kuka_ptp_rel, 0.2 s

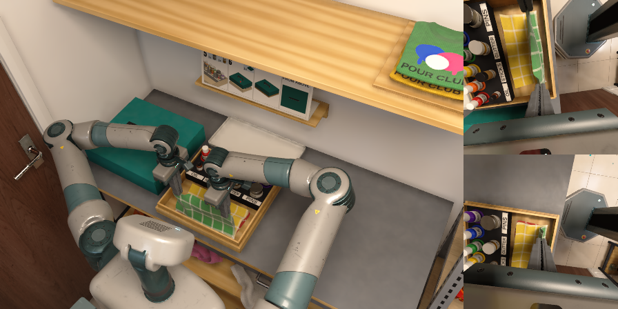R joints 105 -3 -98 103 -78 78 7, 438 148 117, 0 0 -100, -99 -12 0, 2. L joints 89 69 -80 136 96 -97 -15, 413 334 120, -1 0 -100, -99 -12 1, 2. Torso joints 623. Base. Camera -155 -443 1404, 48 43 -77, 61 -79 -7

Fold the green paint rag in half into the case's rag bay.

R: PTP_REL {A1 -0.98, A2 -0.13, A3 -0.75, A4 -1.80, A5 -0.71, A6 -0.17, A7 -1.62}
R: GRIP(0.0)
L: PTP_REL {A1 -1.01, A2 -0.47, A3 -0.85, A4 -1.77, A5 -1.71, A6 0.83, A7 -1.44}
L: GRIP(0.0)
